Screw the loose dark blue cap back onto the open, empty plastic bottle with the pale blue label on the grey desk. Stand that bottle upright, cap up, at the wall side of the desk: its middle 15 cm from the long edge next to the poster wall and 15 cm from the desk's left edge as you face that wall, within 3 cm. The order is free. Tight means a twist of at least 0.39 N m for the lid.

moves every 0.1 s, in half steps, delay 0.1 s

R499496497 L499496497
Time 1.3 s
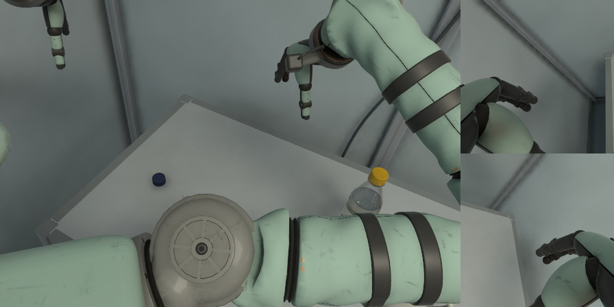C546 R534589372500600500473500596080t513490603i520589604m505590605e578576294 L443577379500600500527500404081t513510603i518411604m503410605e381540326

hold
Ri501500500
Rm501500500
Ri502500500m502500500
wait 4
R497498497i500499500 L498500495501500498500
R487508502500494500500t500506501i500491501m500494500 L502510488501502492500
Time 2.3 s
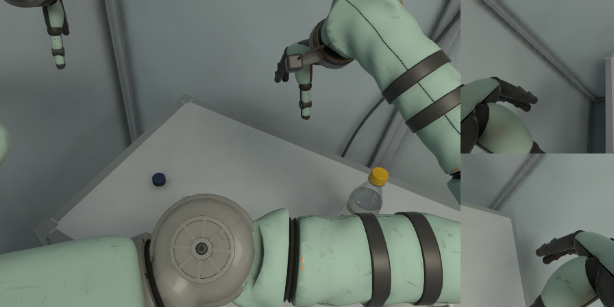C546 R534589372500600500473500596080t513490603i520589604m505590605e578576294 L443577379500600500527500404081t513510603i518411604m503410605e381540326

R472518507500486500500t500511501i500486501m500488500 L507524481501504485500
R460530511500478500500t500512501i500486501m500488500 L508538473503506480500
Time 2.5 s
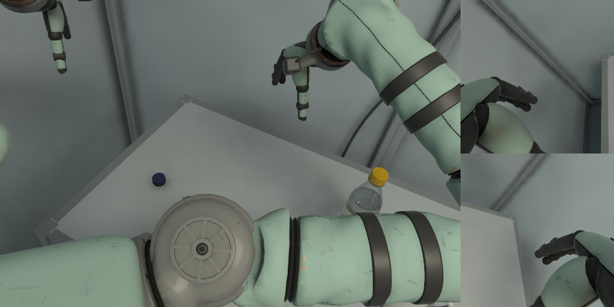C546 R533591372500600500470500595080t513493604i520583605m505587605e578576294 L444579378504600500526499404081t513510603i518411604m503410605e379541326

R452538515500474500500t500512500i500488500m500488500 L510550467502506475500
R443546518502470501500t500511500i500496500m500489500 L515558463503508469500
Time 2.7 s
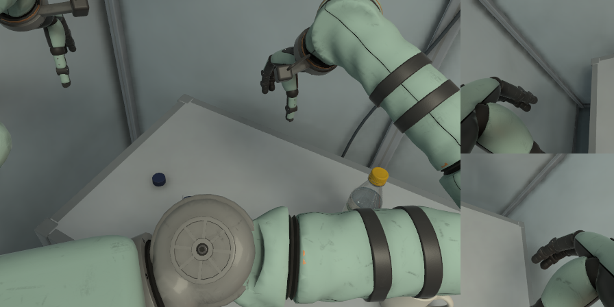C546 R528595374500600499461501592063t513501605i520574606m505578605e578576296 L445584375512599501524498403081t513510603i518411604m503410605e375543327

R438550520502466501500t500505500i500497500m500495500 L517564459502510465500
R437552522502464501500t500504500i500498500m500496500 L517566457502510465500
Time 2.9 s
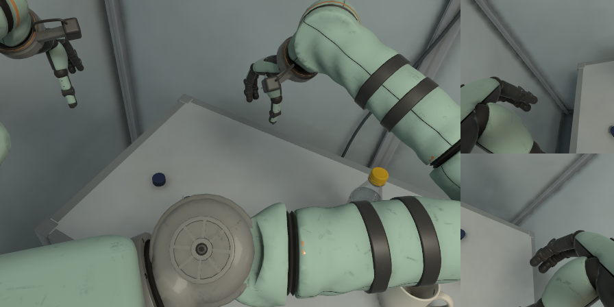C546 R522601377500600500450500587051t513507605i520571606m505572605e578574300 L447591371524597502520497402081t513510603i518411604m503410605e370548328

R437554522500464500500t500508500i500495500m500497500 L517568457502510465500
R437554522500464500500t500501500i500499500m500498500 L519568458502510465500e462588516
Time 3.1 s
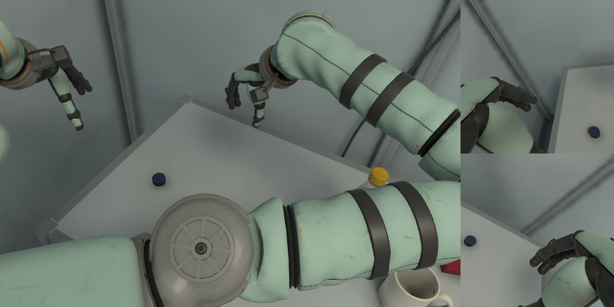C546 R515607379500600500439500579049t513508605i520569606m505570605e577572305 L450599367537593502516495401081t513510603i518411604m503410605e365555330

R437552522502464501500t500507499i500497499m500496499 L521568459502510465500e467600516
R437552522502464501500t500498500i500501500m501500500 L526566458502510465500e474604512
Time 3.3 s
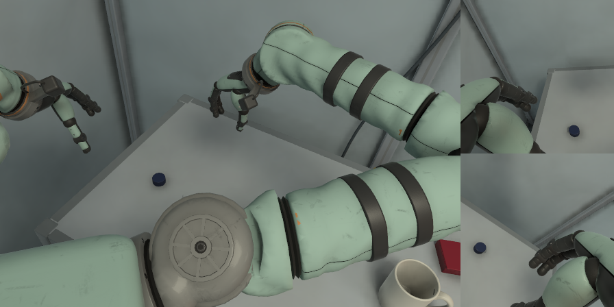C546 R508613382501600499428501570044t513512605i520568606m505569605e576569312 L453606362549587501512495401081t513510603i518411604m503410605e360564331

R437554522502466501500m500501500 L528566459502510465500
R437554522501466503500 L528566459502510465500
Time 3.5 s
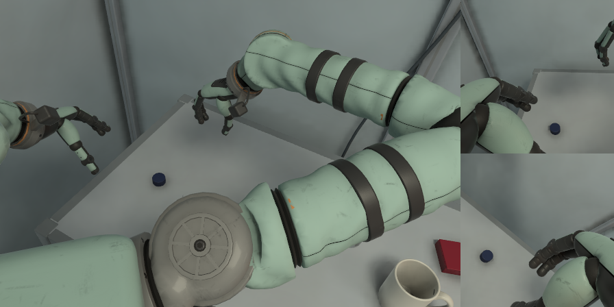C546 R501620385501600500420501559042t513513604i520567605m506568605e573566320 L456614358560580500507494400081t513510603i518411604m503410605e357575333

R438556520501464503500 L529566461503510463500
R440560519502464501500e447486583 L532564463503510463500
